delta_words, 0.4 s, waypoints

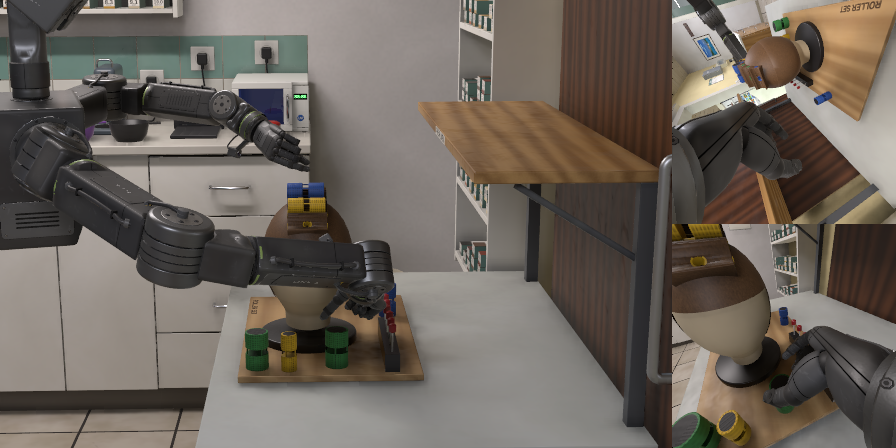R 2 549 1737, -56 69 45, 62 0 78, 33, tips 12 8 105, 13 70 105, 5 37 62, -9 34 56, -18 33 50. L -65 394 2203, 89 44 7, -3 -10 99, 21, tips 13 -16 104, 13 -62 106, 6 -36 62, -8 -34 56, -18 -34 49. Camera 661, 0 23 97, 100 0 0

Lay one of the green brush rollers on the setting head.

R down 40 close 1t500500500i500500500m500500500r500500500l500500500 L down 1 open 1t500500500i500500500m500500500r500500500l500500500
